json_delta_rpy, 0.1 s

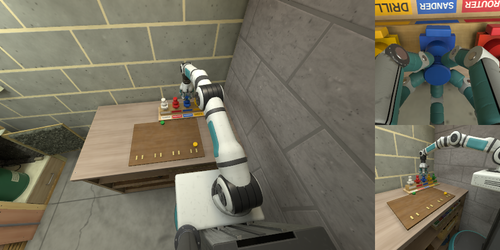R 788 89 175, 1 0 -100, 82 58 1, 26, tips 0 -21 145, 20 -6 145, 11 17 145, -13 17 145, -20 -8 145. Base. Head -7 54. Camera 16 179 876, 58 -7 -81, -12 -99 0

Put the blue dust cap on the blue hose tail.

{"arm": {"grip": 0.08, "thumb": {"thumb_x": 0.0, "thumb_y": -13.0, "thumb_z": 7.0}, "index": {"index_x": 16.0, "index_y": -5.0, "index_z": 10.0}, "middle": {"middle_x": 10.0, "middle_y": 14.0, "middle_z": 10.0}, "ring": {"ring_x": -11.0, "ring_y": 14.0, "ring_z": 10.0}, "little": {"little_x": -16.0, "little_y": -6.0, "little_z": 10.0}}}
